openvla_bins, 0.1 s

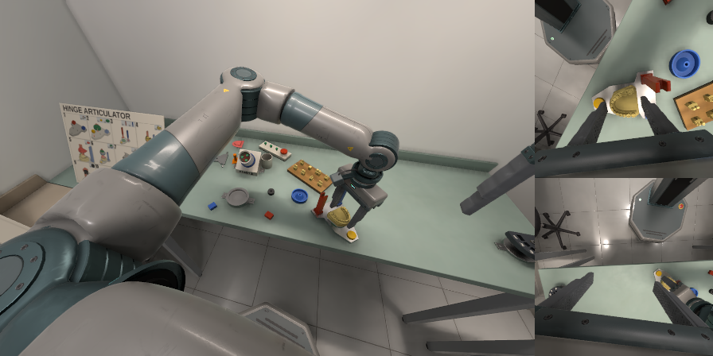R 419 71 293, 0 68 73, -90 -31 29, 128. L 244 117 580, 0 68 73, -42 -66 62, 72. Base. Head 25 47. Camera 562, 0 -68 -73

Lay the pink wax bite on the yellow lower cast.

128 128 128 128 128 128 255 126 114 118 128 125 126 144 128 128 128 128 128
